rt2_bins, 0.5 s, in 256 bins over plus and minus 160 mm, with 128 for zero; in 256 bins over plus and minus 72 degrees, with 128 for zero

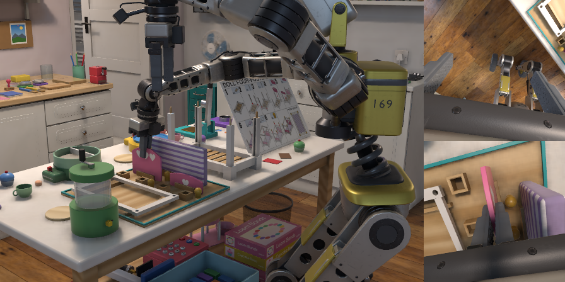R 593 -199 85, 13 -8 -99, -55 -84 0, 5. L 427 283 400, 0 0 -100, 0 -100 0, 110. Base. Camera 199 1369 580, 11 -96 -27, -99 -11 0

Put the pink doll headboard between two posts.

0 126 124 189 127 129 132 254 128 128 128 128 128 128 0 128 128 128
